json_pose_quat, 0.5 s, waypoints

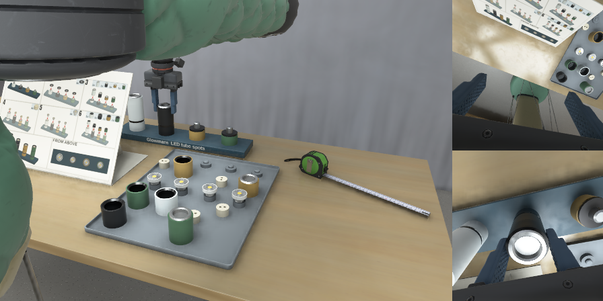R 964 -21 111, 1 0 -100, -16 -99 0, 51. L 619 174 482, 0 0 -100, 0 -100 0, 110. Camera -150 -400 511, 89 14 -43, 16 -99 1
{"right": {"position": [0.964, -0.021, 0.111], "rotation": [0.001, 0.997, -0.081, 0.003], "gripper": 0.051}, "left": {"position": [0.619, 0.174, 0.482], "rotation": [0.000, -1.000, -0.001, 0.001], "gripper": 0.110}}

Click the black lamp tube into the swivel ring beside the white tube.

{"right": {"position": [0.962, -0.022, 0.113], "gripper": 0.066}, "left": {"position": [0.618, 0.174, 0.482], "rotation": [0.001, -1.000, 0.000, 0.001]}}
